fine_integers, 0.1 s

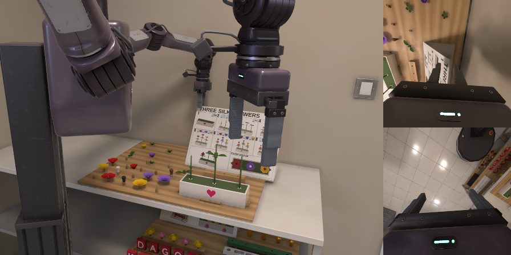R 290 -438 458, 0 0 -100, 0 100 0, 110. L 528 580 284, 0 0 -100, 60 80 0, 31. Base. Camera 75 -857 622, 26 92 -29, 96 -26 3
29041,-43761,45792,19,-31398,-7,11000,52828,58024,28435,-10001,-29764,-10,3053,0,0,0

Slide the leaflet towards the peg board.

29043,-43766,45790,18,-31398,-7,11000,52810,58064,27885,-10009,-29764,7,2914,-7,-2,0
